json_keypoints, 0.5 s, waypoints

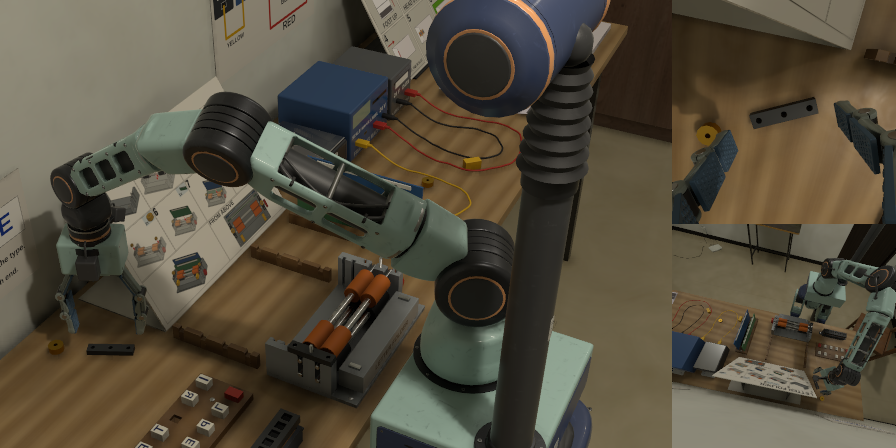R 630 64 65, 0 0 -100, -89 -45 0, 98. Base. Camera -280 976 1150, 38 -72 -58, -88 -47 0
{"arm": {"points": [630.3, 63.5, 184.6, 683.3, 90.2, 64.7, 577.4, 37.3, 64.5]}, "base": [0.0, 0.0, 0.000]}

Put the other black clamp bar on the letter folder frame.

{"arm": {"points": [630.0, 63.9, 140.4, 683.5, 90.2, 20.6, 577.2, 38.1, 20.2]}, "base": [0.0, -0.1, 0.000]}
